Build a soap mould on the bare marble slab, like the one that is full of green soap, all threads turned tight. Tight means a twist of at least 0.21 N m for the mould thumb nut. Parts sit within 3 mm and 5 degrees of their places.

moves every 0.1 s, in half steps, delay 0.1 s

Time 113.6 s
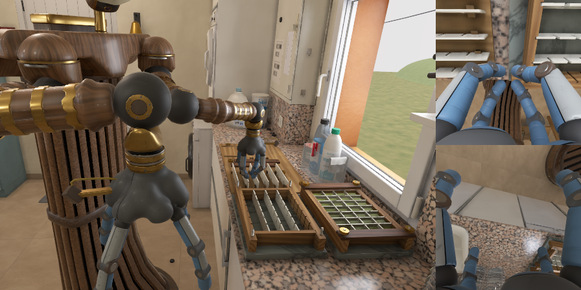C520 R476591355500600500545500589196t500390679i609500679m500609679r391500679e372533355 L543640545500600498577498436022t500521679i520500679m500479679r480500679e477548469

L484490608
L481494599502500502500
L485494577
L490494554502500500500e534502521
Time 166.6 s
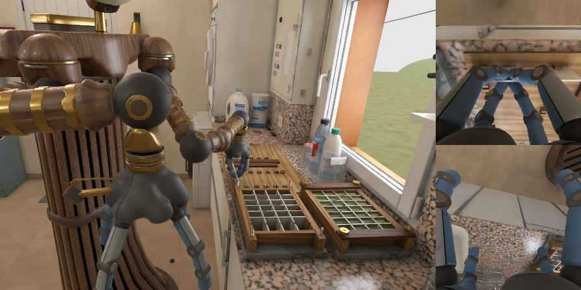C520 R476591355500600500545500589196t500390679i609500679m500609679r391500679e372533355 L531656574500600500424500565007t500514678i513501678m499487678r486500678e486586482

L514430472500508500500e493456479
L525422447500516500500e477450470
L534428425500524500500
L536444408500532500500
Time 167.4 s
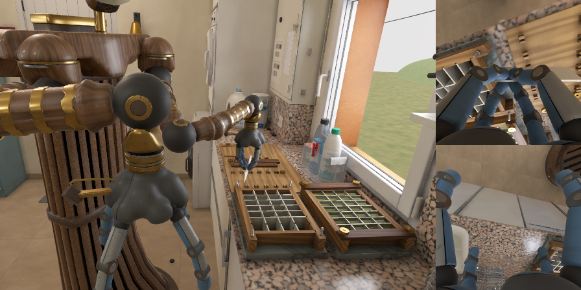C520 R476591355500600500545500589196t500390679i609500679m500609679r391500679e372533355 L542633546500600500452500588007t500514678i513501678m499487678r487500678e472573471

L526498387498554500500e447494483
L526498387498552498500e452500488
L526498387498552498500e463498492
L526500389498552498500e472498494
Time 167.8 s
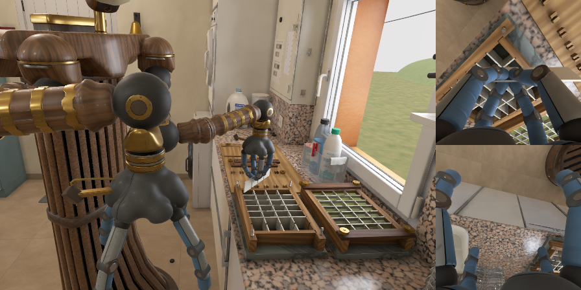C520 R476591355500600500545500589196t500390679i609500679m500609679r391500679e372533355 L548633520500600501490499600007t500514678i513501678m499487678r486500678e459572467

L526500389498550498500i493498496m502508496r508502495e481498496
L526502389498550500500e487498497
L526502387498552500500e496498499
L525504392498550498500e500498500
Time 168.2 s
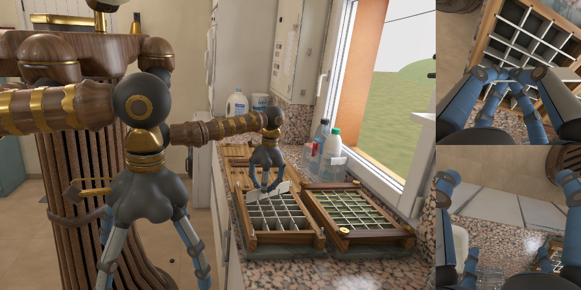C520 R476591355500600500545500589196t500390679i609500679m500609679r391500679e372533355 L553633495499600501529499596007t500514678i513501678m499487678r487500678e454572466

L523508396498548498500e506498501
L520512417496538499500
L513520450496524499500
L506520480498512498500
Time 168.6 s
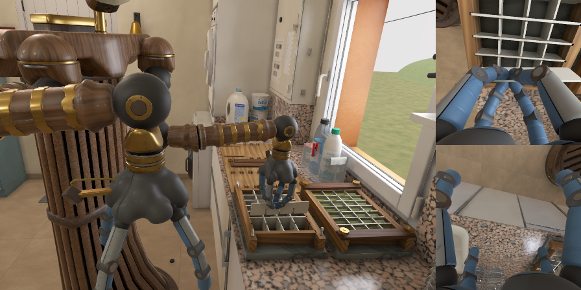C520 R476591355500600500545500589196t500390679i609500679m500609679r391500679e372533355 L558635472499600501560499580007t500514678i513501678m499487678r487500678e455571466

L502510498
hold
hold
L498498502498500498500
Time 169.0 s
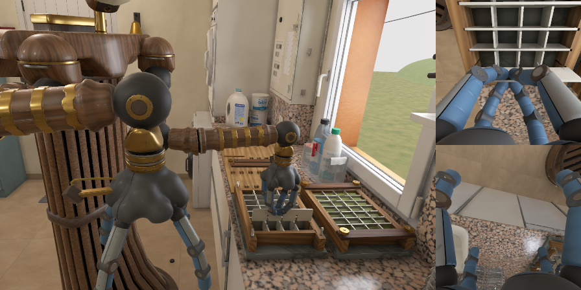C520 R476591355500600500545500589196t500390679i609500679m500609679r391500679e372533355 L559638469500600501565500576007t500514678i513501678m499487678r487500678e455573466

hold
Li493497496m503508496r508503496
L500500502
L500502500502500500500
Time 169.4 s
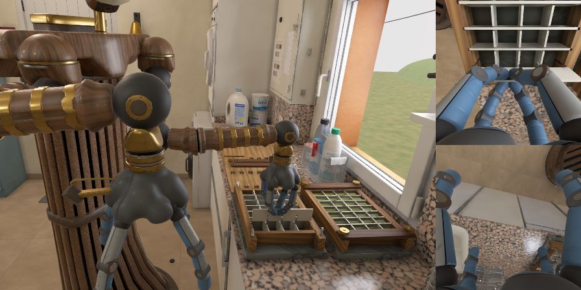C520 R476591355500600500545500589196t500390679i609500679m500609679r391500679e372533355 L559638469500600500565500576007t500514678i513501678m499487678r486500678e455573466

L498504498
L498504498
L498504502
L499504504
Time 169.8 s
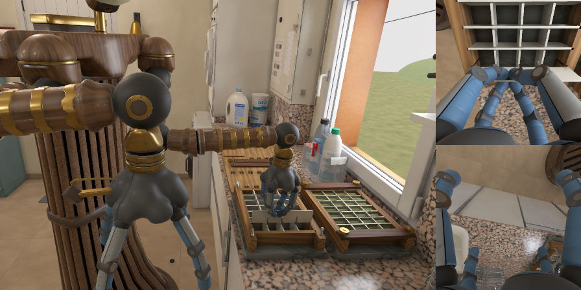C520 R476591355500600500545500589196t500390679i609500679m500609679r391500679e372533355 L559639468500600501565499576007t500514678i513501678m499487678r487500678e454574467

L499506504
L498510502
L498516502
L499524504
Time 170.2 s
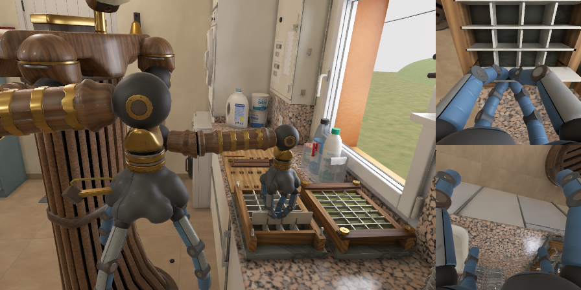C520 R476591355500600500545500589196t500390679i609500679m500609679r391500679e372533355 L559641468500600501565499576007t500514678i513501678m499487678r487500678e454575467

L499532504e505514505
L498540502e503514505
L498540502
L498530502
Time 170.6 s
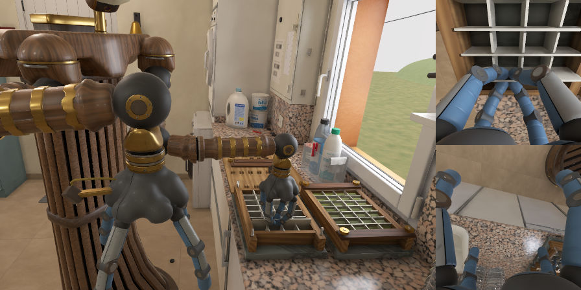C520 R476591355500600500545500589196t500390679i609500679m500609679r391500679e372533355 L559649468500600501565499576007t500514678i513501678m499487678r487500678e454578468

L498516502
L498504502
hold
hold
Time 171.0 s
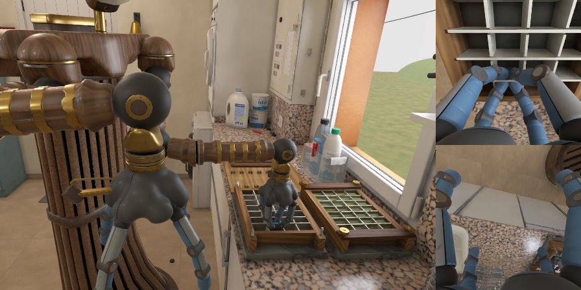C520 R476591355500600500545500589196t500390679i609500679m500609679r391500679e372533355 L559652468500600501565499576007t500514678i513501678m499487678r487500678e454580469

Lt500496498i494497497m502506497r505502497
Lt500499499i498499499m501502499r502501499
Lt500501500i501500500m500499500r499500500
Lt500501500m500499500r499500500
Lt500502500i502499500m500498500r498500500
Lt500502500i503499500m501497500r497501500
Lt500503500i503499500m501496500r496501500
Li504499500
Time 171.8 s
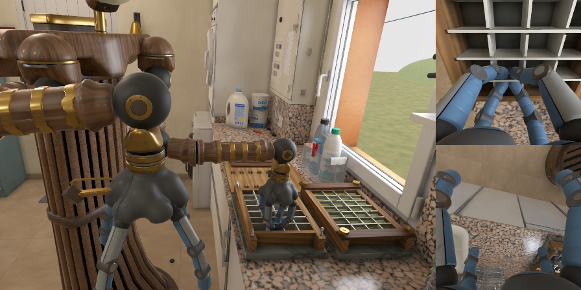C520 R476591355500600500545500589196t500390679i609500679m500609679r391500679e372533355 L559652468500600501565499576011t500517678i515502678m499486678r486499677e454580469

Lt500502500m501496501r495501501
L498498502m501496502r495502502
L498496502i504498502m501495502r495502502
L498484502r495502502
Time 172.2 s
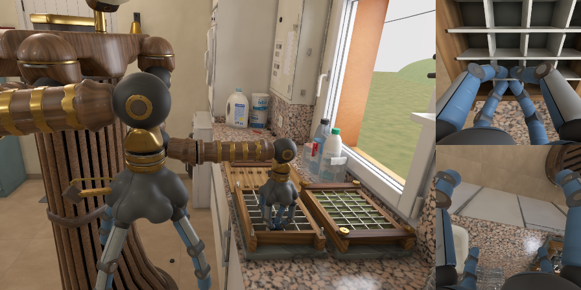C520 R476591355500600500545500589196t500390679i609500679m500609679r391500679e372533355 L559652468500600501565499576014t500518678i516502677m499485678r484499677e454580469

L499470504m502496502r495502502
L499452504t500499500m501498501r498500501e506474492
L500442502i500501500m500499500r501499500e504468491
L500446502t500500501m500501499e509474494
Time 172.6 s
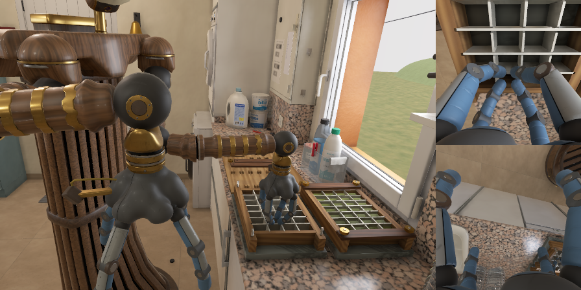C520 R476591355500600500545500589196t500390679i609500679m500609679r391500679e372533355 L559644468501600501565499576018t500518678i519500679m500481679r480501679e454577468

L499460504i499500500e507482496
L499478504
Li500499500
hold
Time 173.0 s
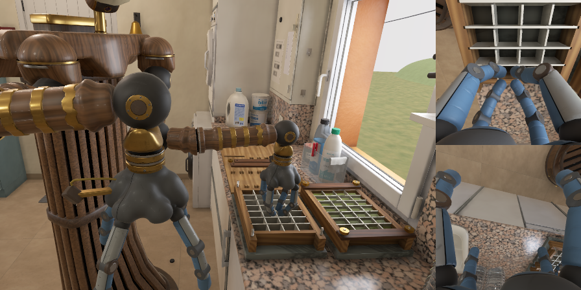C520 R476591355500600500545500589196t500390679i609500679m500609679r391500679e372533355 L559637468501600501565499576018t500519679i519500679m500481679r481500678e454573466

hold
Lt500497499i501500501m500499501r499500501
Lt500488498i501499502m500500502r500499502
Lt500467489i508497508m499492508r492498508
Lt500461484i508496508m499492508r492497508
Lt500467483i510496507m499490507r490497507
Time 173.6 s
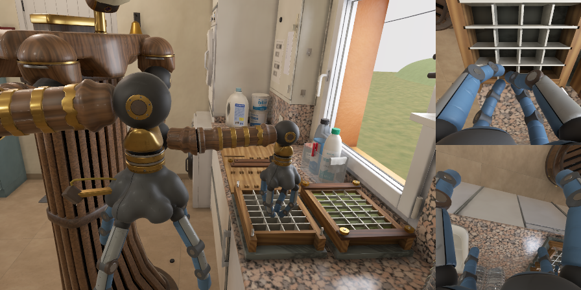C520 R476591355500600500545500589196t500390679i609500679m500609679r391500679e372533355 L559637468500600501565499576001t500497674i524498684m500476684r476499684e454573466

Lt500482489i505498503
Li503499502m500497502r497499502
Lt500499500i499500500m500501500r500500499
Lt500503503i491501491m500512490r508501491
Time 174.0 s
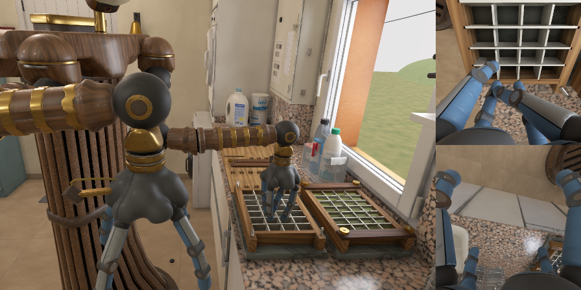C520 R476591355500600500545500589196t500390679i609500679m500609679r391500679e372533355 L559637468500600501565499576000t500475662i532495690m499466690r468496689e454573466

Lt500513509i495504470m501507471r505503471
Lt500520513i500504452m501499451r500503453
Lt500523515i513504454m501496454r488502455
Lt500521513m500500463
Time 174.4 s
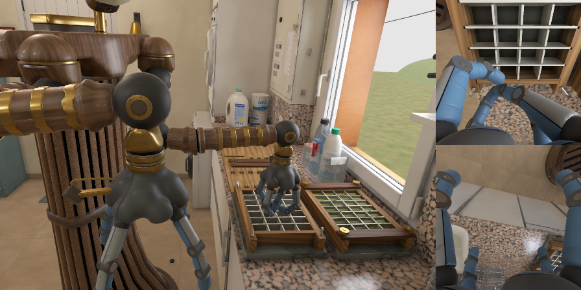C520 R476591355500600500545500589196t500390679i609500679m500609679r391500679e372533355 L559637468500600501565499576000t500486670i522499651m500469658r478499651e454573466

Lt500509504i509501490m500496486
Lt500504502i504500497m500497494r496500497
hold
Lt500503501m500502501
Lt500503501m500502501
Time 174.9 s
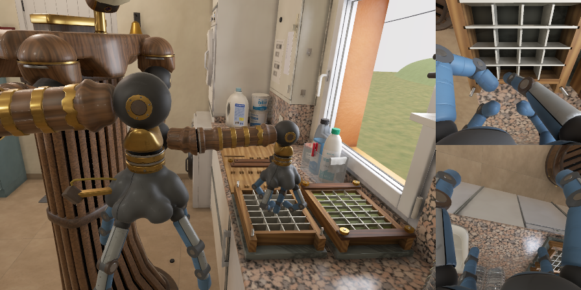C520 R476591355500600500545500589196t500390679i609500679m500609679r391500679e372533355 L559637468500600501565499576015t500500679i534500632m500466632r466500633e454573466

Lt500503501
Lt500503501m500502501
Lt500503501
Lt500503501m500502501
Lt500503501
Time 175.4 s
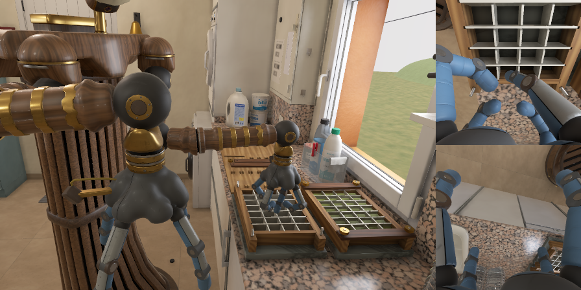C520 R476591355500600500545500589196t500390679i609500679m500609679r391500679e372533355 L559637468500600501565499576017t500506680i534500632m500469634r466500633e454573466

Lt500503501m500502501
Lt500503501
Lt500503501m500502501
Lt500503501
Lt500503501m500502501
Lt500503501
L502496516500498500500t500503501m500502501
